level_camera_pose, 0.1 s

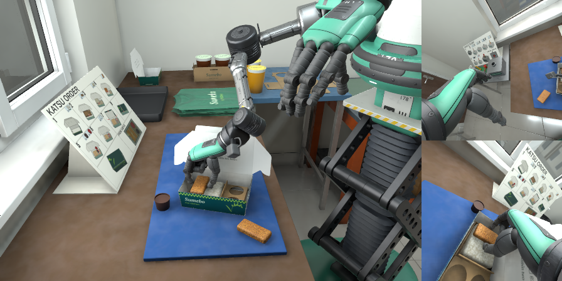R -41 506 696, -11 99 3, -97 -11 23, 25, tips 15 19 125, 15 74 126, 7 44 68, -10 40 61, -22 40 55. L 154 170 446, 0 100 0, 86 0 51, 96, tips 15 12 123, 21 -106 124, 4 -106 125, -13 -107 122, -28 -104 102. Base. Camera 568, -1 48 88, 100 3 0
R490626424489599503403489523025t500500500i500500500m500500500r500500500l500500500 L538543362500600500586500551096t500500500i500500500m500500500r500500500l500500500 B500500500

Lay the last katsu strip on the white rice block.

R490627424489599503403489523025t500500499m500501504r500499502l501499502
